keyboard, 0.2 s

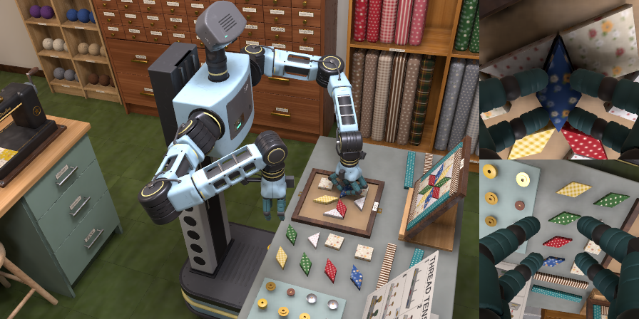R 4 987 944, 0 100 0, 12 0 99, 30, tips 19 -23 131, 19 23 131, -19 23 131, -19 -23 131. L 259 1230 1243, 0 100 0, 71 0 -71, 14, tips 19 15 109, 19 -15 109, -19 -16 109, -19 15 109. Base. Camera 1250, -6 64 76, 100 10 0

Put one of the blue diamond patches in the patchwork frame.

L> f2 x14
